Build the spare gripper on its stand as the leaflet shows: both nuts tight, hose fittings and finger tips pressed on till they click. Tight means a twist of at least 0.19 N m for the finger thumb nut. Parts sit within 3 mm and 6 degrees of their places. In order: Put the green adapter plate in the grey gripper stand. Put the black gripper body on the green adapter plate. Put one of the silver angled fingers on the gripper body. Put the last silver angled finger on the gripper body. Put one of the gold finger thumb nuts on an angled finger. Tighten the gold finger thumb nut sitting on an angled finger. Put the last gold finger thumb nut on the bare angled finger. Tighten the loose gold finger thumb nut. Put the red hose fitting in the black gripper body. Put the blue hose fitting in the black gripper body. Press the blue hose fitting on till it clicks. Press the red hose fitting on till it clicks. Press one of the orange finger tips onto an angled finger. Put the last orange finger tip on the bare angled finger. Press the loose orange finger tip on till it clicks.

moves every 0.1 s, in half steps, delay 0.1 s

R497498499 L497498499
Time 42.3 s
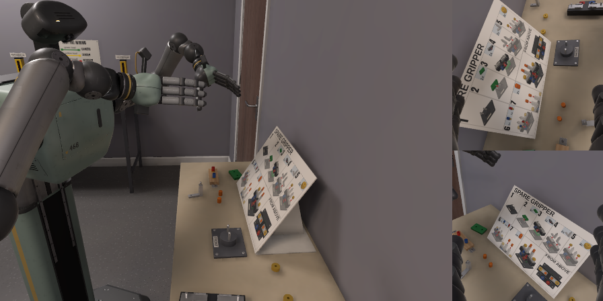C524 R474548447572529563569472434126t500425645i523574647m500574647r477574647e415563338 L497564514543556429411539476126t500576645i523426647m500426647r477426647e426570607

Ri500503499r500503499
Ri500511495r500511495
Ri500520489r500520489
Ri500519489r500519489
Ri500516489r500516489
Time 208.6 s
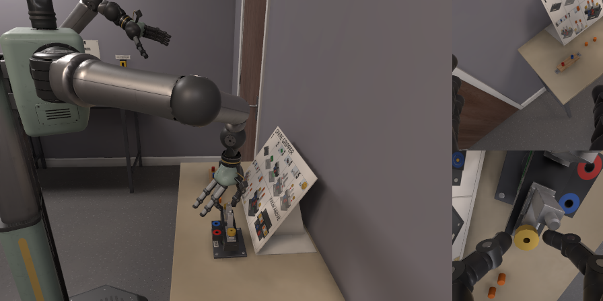C524 R506637454495600498416495446030t500475645i523601631m500523647r477602630e487536393 L428530592580556479453538421126t500576645i523426647m500426647r477426647e311536609

R499498498501450497500t500502500i500502498m500498500
R499500498502456499500t500505500m500495500
R499500498500468500500t500508500e504494507
Rt500505500m500495500
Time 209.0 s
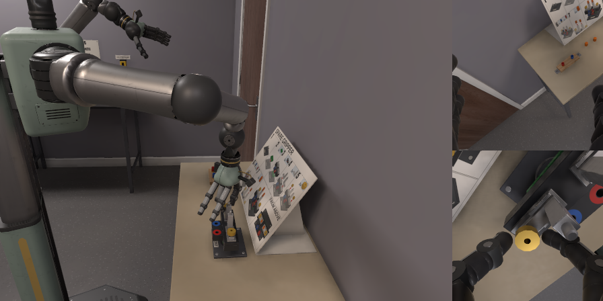C524 R506637454497600497439496421027t500477645i523600631m500521647r477602629e487535393 L428530592580556479453538421126t500576645i523426647m500426647r477426647e311536609

R497498499500500500500t500501500m500499500
R497498499500506500500t500513495i500501499m500478491r500498502
R497500499500508500500t500527487i500498502m500459476r500495505
R499498498500508500500t500536478i500495504m500450462r500494505
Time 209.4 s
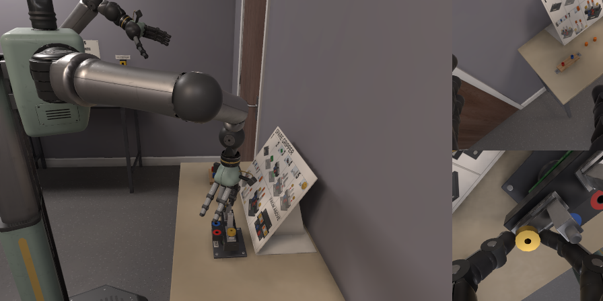C524 R506637454497600496443495418020t500480645i523600632m500518647r477602630e487534394 L428530592580556479453538421126t500576645i523426647m500426647r477426647e311536609

R499498498500512500500i500493505r500494505
R499498498500524500500t500536478i500493505m500450462r500494505
R499498498502536499500t500535479i500493505r500494505
R499498498502542499500t500534480i500493504r500494504
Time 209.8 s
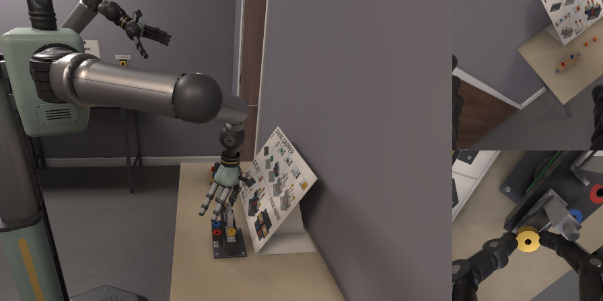C524 R506637454497600496434495425017t500482644i523593637m500517646r477595636e487535394 L428530592580556479453538421126t500576645i523426647m500426647r477426647e311536609

R497498499500540500500
R496498497500526500500i500496503
Ri500494503
Ri500496502r500503498
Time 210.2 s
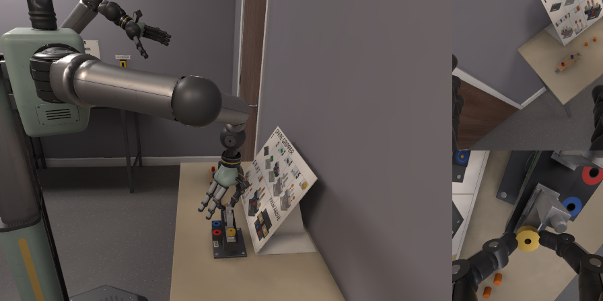C524 R506637454496600498417495444017t500482644i523586641m500516646r477586642e487536393 L428530592580556479453538421126t500576645i523426647m500426647r477426647e311536609

Ri500500499
R497498499500504500500i500499500
R497498499500516500500i500497501
R496498497502530499500i500495502
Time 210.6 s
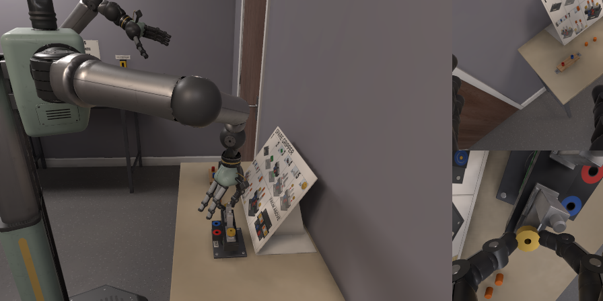C524 R506637454496600497416495445017t500482644i523583643m500516646r477585642e487536393 L428530592580556479453538421126t500576645i523426647m500426647r477426647e311536609

R498496496502536499500
R498496496501534502500e499498498
R497498499501522502500
hold
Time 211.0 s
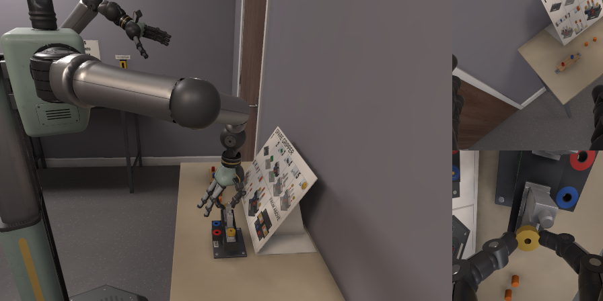C524 R506637454495600499406495466017t500482644i523578645m500516646r477585642e486536392 L428530592580556479453538421126t500576645i523426647m500426647r477426647e311536609

hold
hold
hold
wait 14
R498498496500518500500
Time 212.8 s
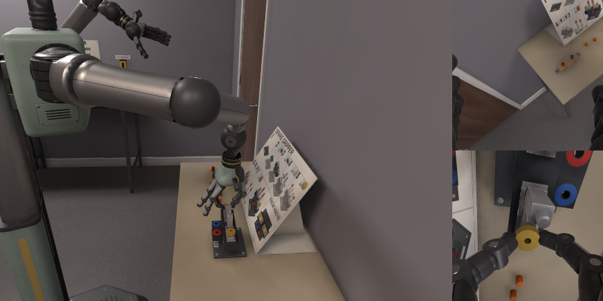C524 R506637454495600499405495468017t500482644i523578645m500516646r477586642e486536392 L428530592580556479453538421126t500576645i523426647m500426647r477426647e311536609

R498498496500530500500
R496498497500522500500
hold
hold
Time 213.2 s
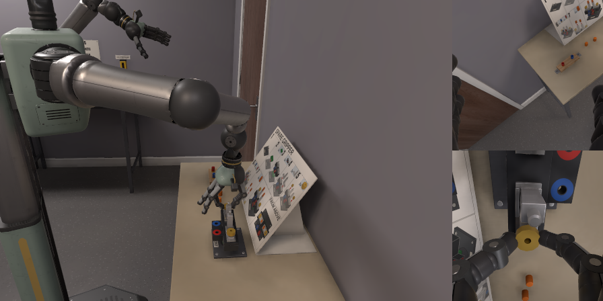C524 R506637454495600500402495481017t500482644i523578645m500516646r477586642e486537391 L428530592580556479453538421126t500576645i523426647m500426647r477426647e311536609

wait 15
R496498497500512500500
R496498497500520500500
R496498497500516500500
hold
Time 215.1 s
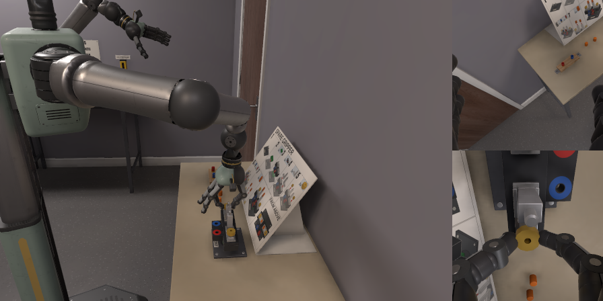C524 R506637454495600500401495488017t500482644i523578645m500516646r477586642e486537391 L428530592580556479453538421126t500576645i523426647m500426647r477426647e311536609

hold
R497498499500498500500t500527487m500459474r500502499
R497498499500496500500t500510497m500484494r500501500
R496498497500496500500t500499500m500499500
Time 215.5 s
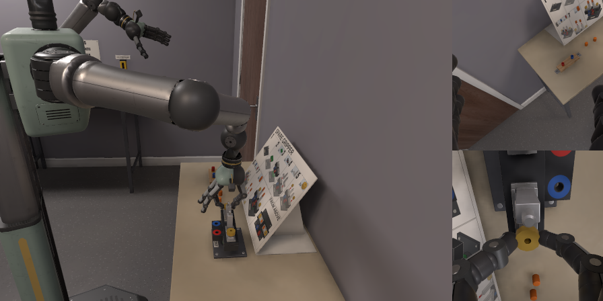C524 R506637454495600500401495489017t500482644i523578645m500517646r477587642e486537391 L428530592580556479453538421126t500576645i523426647m500426647r477426647e311536609

Rm500501500
Rt500500499
R499498498m500501499
Rt500499499i500502499m500503499r500502499
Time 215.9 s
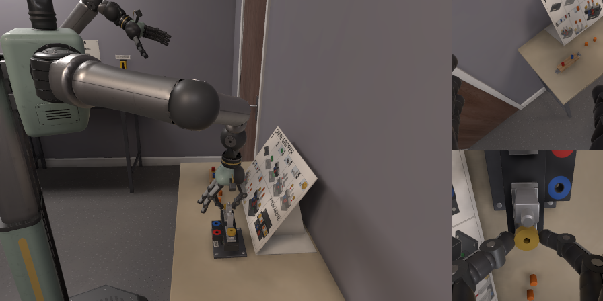C524 R506637454495600500401495487022t500479644i523578645m500518647r477586642e486537391 L428530592580556479453538421126t500576645i523426647m500426647r477426647e311536609

Rt500497500m500504500
hold
Rt500498500
R499496498501500497500t500498501i500523485r500516488
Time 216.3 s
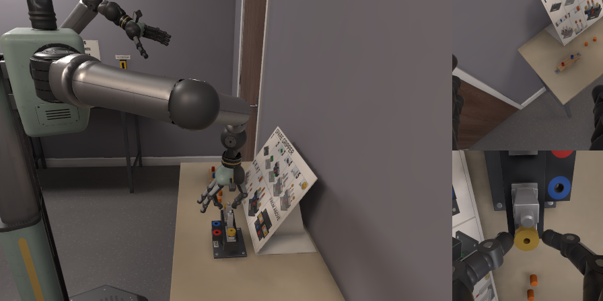C524 R506637454495600500401495487028t500476644i523579644m500522646r477587641e486537391 L428530592580556479453538421126t500576645i523426647m500426647r477426647e311536609

R498476501503498496500t500502500i500522486m500495499r500515489
R496456509505492493500t500500501i500518488m500500501r500512490
R489452535514480484500t500502500i500506495m500496499r500505496
R485460562522468473500t500499500i500502498m500502500
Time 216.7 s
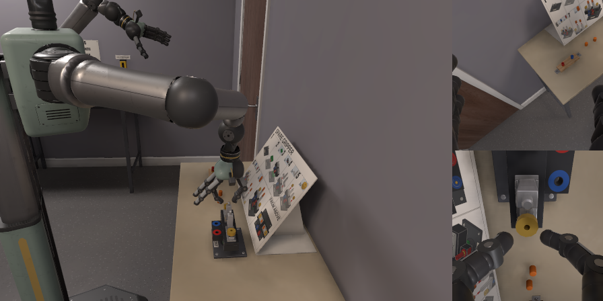C524 R506631456500600503402500483026t500476645i523601630m500521646r477601631e485535389 L428530592580556479453538421126t500576645i523426647m500426647r477426647e311536609

R481472582522462468500i500501499m500502500r500501499e500496500
R479482591519460468500e508498520
R480490598512460467500e522502543
R480494598508462467500r500502498e526508559
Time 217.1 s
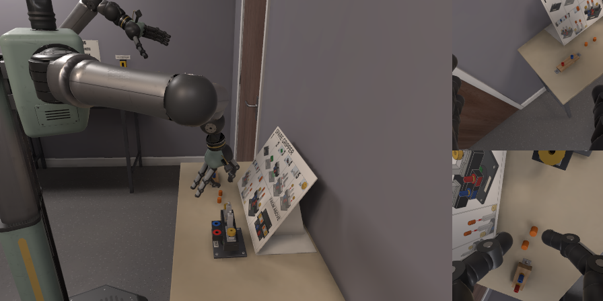C524 R503626475519596521414526457028t500476645i523603629m500522646r477601631e485534389 L428530592580556479453538421126t500576645i523426647m500426647r477426647e312536609

R480498598502462470500e527510578
R479502599498462470500e530510593
R481504599492462471500e528506612
R482506597486464473500e521504624
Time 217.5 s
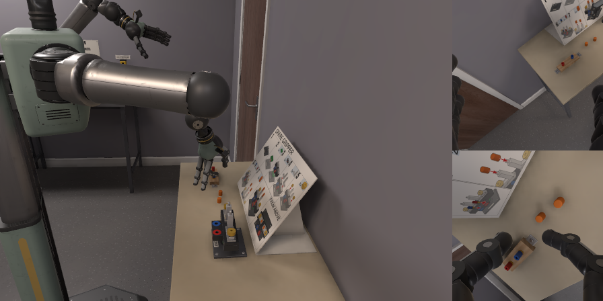C524 R499626497534590528438544435029t500476645i523603629m500522646r477601631e491536406 L428530592580556479453538421126t500576645i523426647m500426647r477426647e312536609

R482510597482466478500e509498637
R481512599478466480500
R483514599473466482500
R482520597468466485500
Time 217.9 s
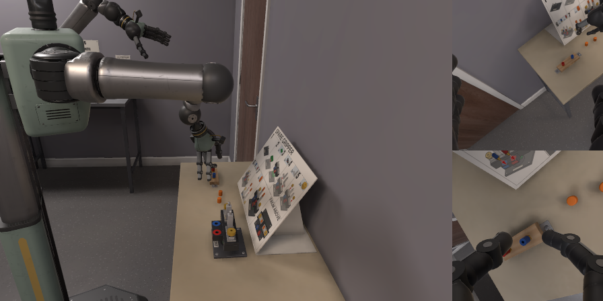C524 R496629519541588525465540415029t500476645i523603629m500522646r477601631e494536434 L428530592580556479453538421126t500576645i523426647m500426647r477426647e311536609

R484526596463466490500
R485532593461466495500
R487540588459468499500
R489548575458472501500e411520633
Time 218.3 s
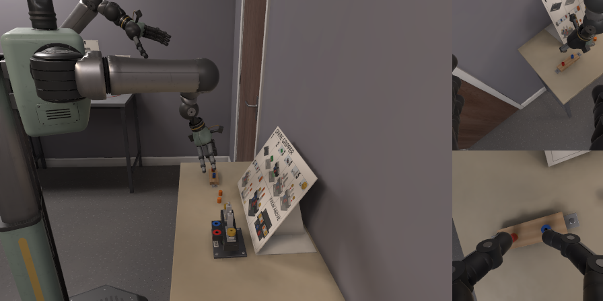C524 R493636540541591510491515402029t500476645i523603629m500522646r477601631e485537466 L428530592580556479453538421126t500576645i523426647m500426647r477426647e312536609

R492550554468478503500e413526612
R495542530479486502500
R500524509491492500500
R501506497
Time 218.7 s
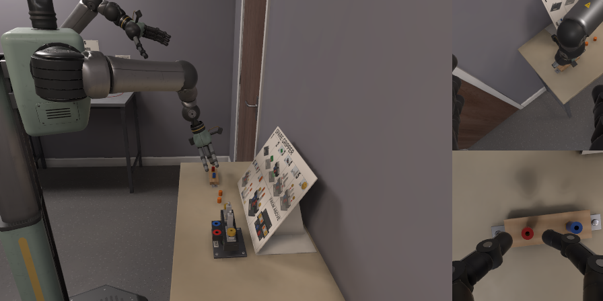C524 R491646551539592495506492400029t500476645i523603629m500522646r477601631e468543489 L428530593580556479453538421126t500576645i523426647m500426647r477426647e312535609

R502498495
hold
R499502498500500500500
R498516496498500501500
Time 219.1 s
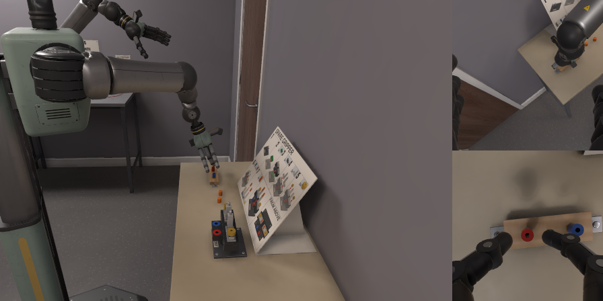C524 R491646551539592496506493400029t500476645i523603629m500522646r477601631e467543490 L428530592580556479453539421126t500576645i523426647m500426647r477426647e312535609

R499530494t500501500m500499500r500502498
R501530493t500504500m500496500
R502520495
R498510496t500504500m500496500
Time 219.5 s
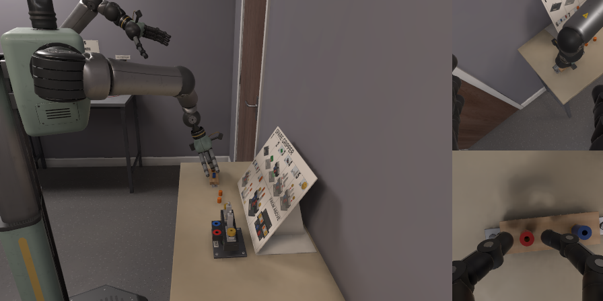C524 R491652550539592495506492401025t500477645i523603629m500520646r477600631e466547491 L428530592580556479453538421126t500576645i523426647m500426647r477426647e311535609

Rt500504500m500496500
Rt500504500m500496500
Rt500504500m500496500
Rt500504500m500496500
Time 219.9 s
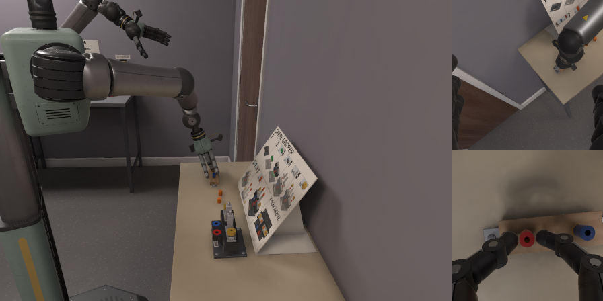C524 R491653550539592495506492401016t500482644i523603629m500516646r477600631e465548491 L428530592580556479453538421126t500576645i523426647m500426647r477426647e312535609

R500498496501500502500t500504500m500496500
Rt500499500m500499500
Rt500505498i500497502m500490496r500501499
Rt500511495i500494505m500481491r500498502
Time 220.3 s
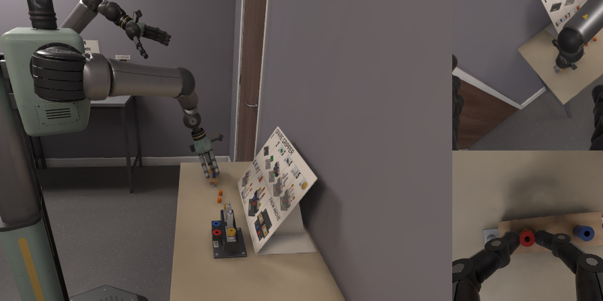C524 R491653550538592495506492400013t500483645i523603629m500514647r477600631e466548490 L428530592580556479453538421126t500576645i523426647m500426647r477426647e312535609

Rt500516493i500494505m500476488r500495504
Ri500494505m500478489r500493505
Rt500514495i500494505m500482492r500493505
Rt500508497i500493505m500489495r500493505
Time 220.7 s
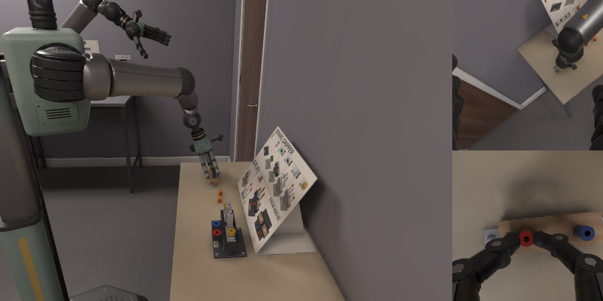C524 R491653550538592495506492400009t500485644i523595635m500511646r477594637e466548490 L428530592580556479453538421126t500576645i523426647m500426647r477426647e312535609

Rt500506498i500493504m500491497r500493504
R497496495i500493504r500494504
Ri500493504m500490496r500495503
R500498496i500493504r500495502
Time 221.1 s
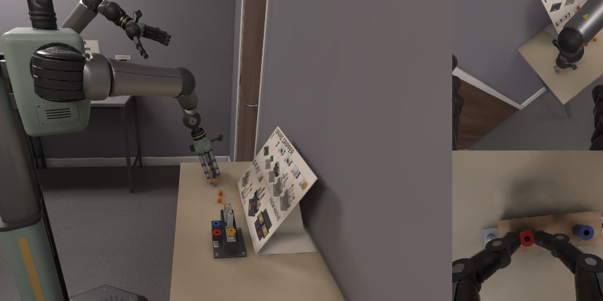C524 R491653550538592495506492400010t500485644i523587640m500512646r477586641e466548490 L428530592580556479453538421126t500576645i523426647m500426647r477426647e312535609

Ri500493504r500498501
R498486496t500511496i500496502m500483492r500499500
R498464496t500516493m500475487r500498501
R500444482504500500500i500498501
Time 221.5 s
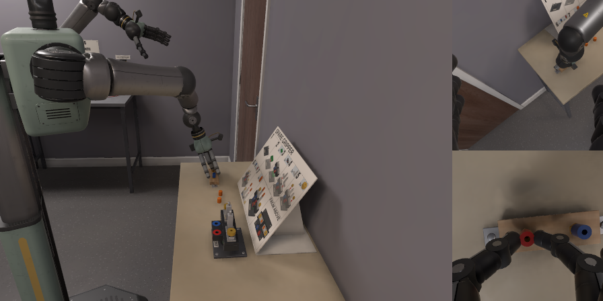C524 R491651550538592496507492400009t500485644i523580644m500512646r477583643e466547490 L428530592580556479453538421126t500576645i523426647m500426647r477426647e312535609

R501432459509498500500t500516493m500475487r500497501
R503430436512498501500t500518492m500472485r500497501
R504438415512498501500t500522489m500468481
R504450403512498501500t500525486i500499500m500463476
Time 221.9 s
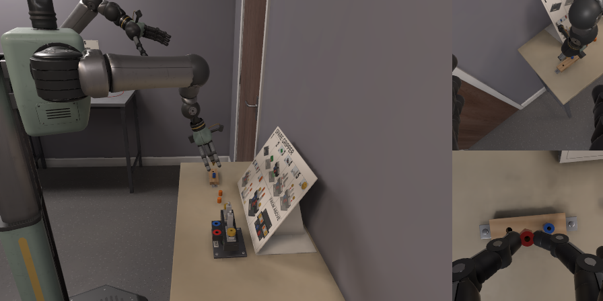C524 R492637540538592502508499400008t500486644i523579645m500511646r477579645e477536479 L428530592580556479453538421126t500576645i523426647m500426647r477426647e312535609

R503458400510498502500t500528484m500460472
R503464397507498501500t500530482m500456467r500499500
R503470397506498499500t500532479m500453461
R504474394504498500500t500532479
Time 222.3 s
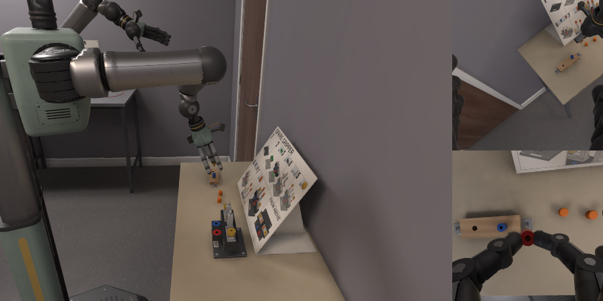C524 R493628519538592510510507401007t500487643i523578645m500511646r477578645e489528455 L428530592580556479453538421126t500576645i523426647m500426647r477426647e311536609

R504476394503498501500
R506478393503500501500t500530482i500499500m500455464r500500501
R504484394m500465472e501484392
R503486393
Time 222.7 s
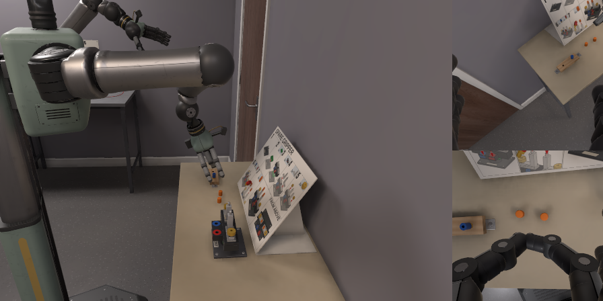C524 R494623496538592513510510401000t500492641i523577645m500503642r477578645e494525430 L428530592580556479453538421126t500576645i523426647m500426647r477426647e311536609

R504488394t500495504i500526484m500507505r500525484
R504492394497500499500t500496503m500502503
R505496392496500500500t500509496i500515490m500484491r500514490
R506500393494502501500t500498502i500507494m500504502r500506494
